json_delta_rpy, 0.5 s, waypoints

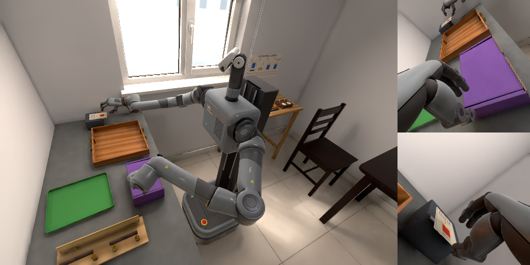R 638 -654 110, 60 -33 -73, 78 1 63, 40, tips 17 18 124, 26 75 125, 6 75 125, -13 40 67. L 544 117 142, 1 -1 -100, -26 97 -1, 35, tips 17 -21 124, 26 -72 125, 6 -73 125, -13 -40 66. Base. Camera 571 632 860, -39 -68 -62, -90 43 9

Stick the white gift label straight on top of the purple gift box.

{"right": {"position": {"x": 20.3, "y": 0.4, "z": -30.3}, "rotation": {"roll": -0.1, "pitch": -0.5, "yaw": -2.4}, "thumb": {"thumb_x": 0.2, "thumb_y": -0.1, "thumb_z": 0.4}, "index": {"index_x": -0.1, "index_y": 0.1, "index_z": 0.7}, "middle": {"middle_x": 0.0, "middle_y": 0.2, "middle_z": 0.0}, "ring": {"ring_x": 0.0, "ring_y": 0.7, "ring_z": -0.5}}, "left": {"position": {"x": -0.6, "y": 0.1, "z": 0.3}, "grip": 0.37, "thumb": {"thumb_x": 0.1, "thumb_y": 0.4, "thumb_z": 0.2}, "index": {"index_x": -0.1, "index_y": -0.1, "index_z": 0.0}, "middle": {"middle_x": 0.0, "middle_y": -0.2, "middle_z": 0.1}, "ring": {"ring_x": 0.0, "ring_y": 0.0, "ring_z": 0.1}}, "base": {"forward": 0.1, "left": 0.0, "turn_left": 0.0}}
